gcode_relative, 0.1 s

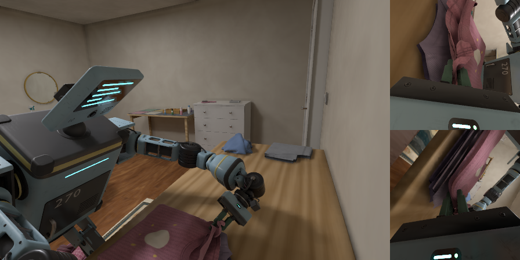R 600 -110 844, -48 75 -45, -69 -1 72, 12. L 592 104 849, -47 -73 -49, -70 -3 72, 12. Base. Camera 811 -463 1333, -42 87 -24, 90 43 -4

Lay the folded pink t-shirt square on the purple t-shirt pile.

T1 G91 G1 X0.0 Y0.0 Z0.0 A0.0 B0.0 C0.0 S11.5
T2 G91 G1 X0.0 Y0.0 Z0.0 A0.0 B0.0 C0.0 S22.7
